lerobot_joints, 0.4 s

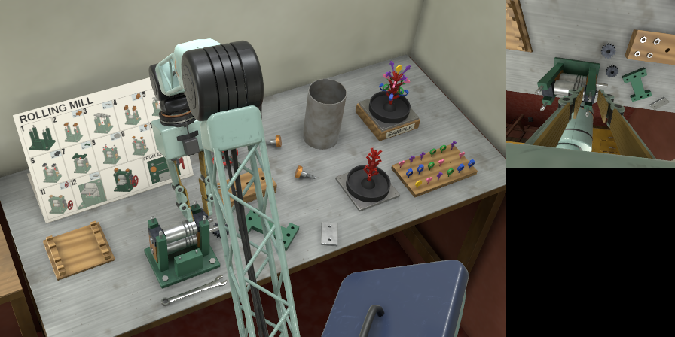R joints 99 34 102 -3 69 -5, -81 -614 145, 1 41 -91, -100 3 0, 38. Torso joints 33. Base. Camera 411 469 1611, -34 -58 -74, -88 47 4
{"j1.pos": 98.7, "j2.pos": 33.7, "j3.pos": 101.5, "j4.pos": -3.1, "j5.pos": 68.7, "j6.pos": -5.2, "grip.pos": 22, "t1.pos": 32.8, "forward.pos": 0.0, "left.pos": 0.0, "turn_left.pos": 0.0}

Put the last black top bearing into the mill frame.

{"j1.pos": 98.6, "j2.pos": 32.4, "j3.pos": 100.8, "j4.pos": -3.2, "j5.pos": 70.6, "j6.pos": -5.2, "grip.pos": 22, "t1.pos": 32.9, "forward.pos": 0.2, "left.pos": -0.1, "turn_left.pos": 0.0}
